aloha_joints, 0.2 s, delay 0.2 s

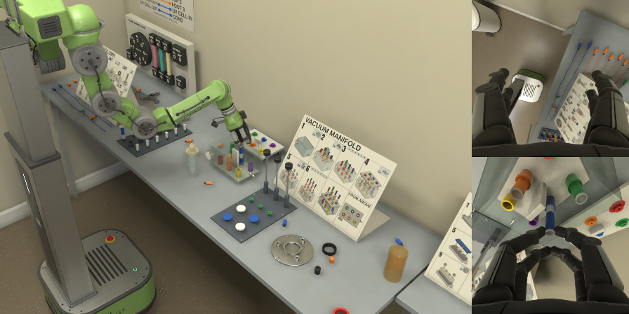R joints 16 10 22 79 136 107 79, 587 -389 121, 31 -27 -91, 66 75 0, 10, tips 18 -13 146, 18 13 146, -18 6 144, -18 -6 144. L joints 85 11 79 26 113 156 -133, 121 687 284, 0 -1 -100, 95 32 0, 126, tips 18 74 147, 18 -74 147, -18 -74 147, -18 74 147. Torso joints 782. Base. Camera -469 -1647 1204, 51 64 -58, 78 -63 0
[1.490, 0.189, 1.375, 0.452, 1.976, 2.719, -2.327, 1.00, 0.018, 0.074, 0.147, 0.018, -0.074, 0.147, -0.018, -0.074, 0.147, -0.018, 0.074, 0.147, 0.284, 0.174, 0.376, 1.377, 2.377, 1.868, 1.380, 0.08, 0.018, -0.013, 0.146, 0.018, 0.013, 0.146, -0.018, 0.006, 0.144, -0.018, -0.006, 0.144, 0.782, 0.000, 0.000, 0.000]

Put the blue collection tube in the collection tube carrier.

[1.490, 0.189, 1.374, 0.452, 1.976, 2.719, -2.327, 1.00, 0.018, 0.074, 0.147, 0.018, -0.074, 0.147, -0.018, -0.074, 0.147, -0.018, 0.074, 0.147, 0.284, 0.176, 0.348, 1.363, 2.402, 1.813, 1.413, 0.00, 0.018, -0.002, 0.142, 0.018, -0.004, 0.139, -0.018, -0.002, 0.139, -0.018, 0.003, 0.140, 0.782, 0.000, 0.000, 0.000]
